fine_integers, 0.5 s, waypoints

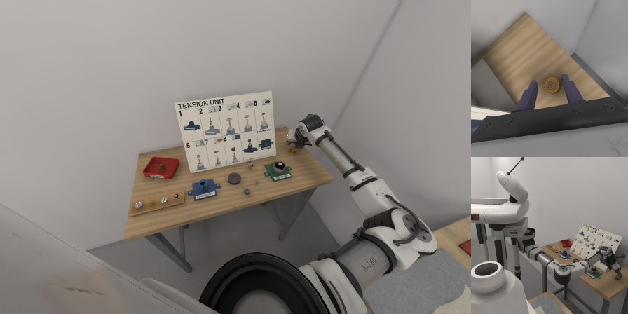R 907 -33 49, 55 8 -83, 14 -99 0, 48. Base. Head 21 45. Camera 246 29 554, 66 25 -71, 36 -93 0
90697,-3277,4916,-29572,-2049,-9031,4753,0,0,0,3688,7887

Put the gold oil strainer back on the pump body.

90742,-3372,2086,-29572,-2048,-9036,4753,0,1,0,3686,7885
